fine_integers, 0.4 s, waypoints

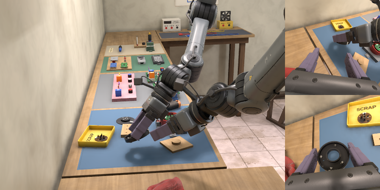R 399 20 75, 64 20 -74, 5 -97 -22, 80. L 323 138 132, 63 -53 -57, -64 -77 0, 70. Base. Camera 425 1007 544, -5 -94 -33, -100 7 -4
39950,1980,7507,-27336,454,-10060,8048,32309,13815,13209,23818,-8649,12473,6992,0,0,0

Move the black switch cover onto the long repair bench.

39972,1683,7557,-27360,2351,-6061,7293,32213,13539,13186,23662,-8245,12410,7992,-95,-66,0
